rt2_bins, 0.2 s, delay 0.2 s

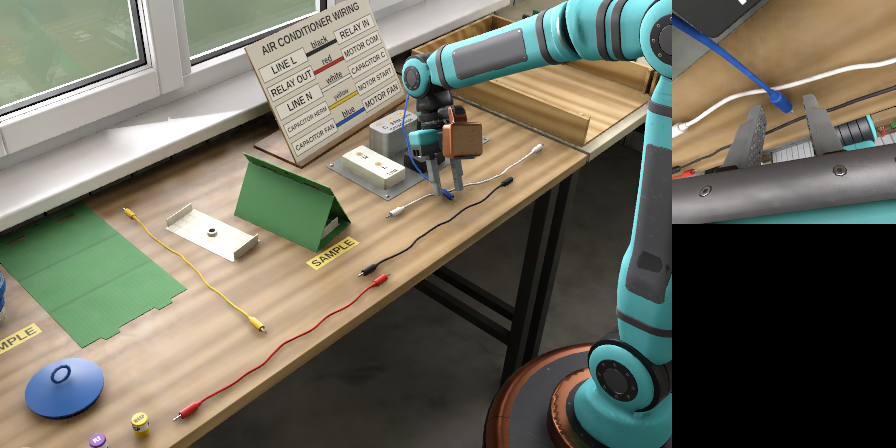R 509 -87 23, -42 26 -87, -52 -85 0, 37. Base. Camera -52 1072 885, 47 -65 -60, -81 -58 0

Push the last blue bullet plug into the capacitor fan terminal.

0 128 128 128 128 128 128 246 128 128 128
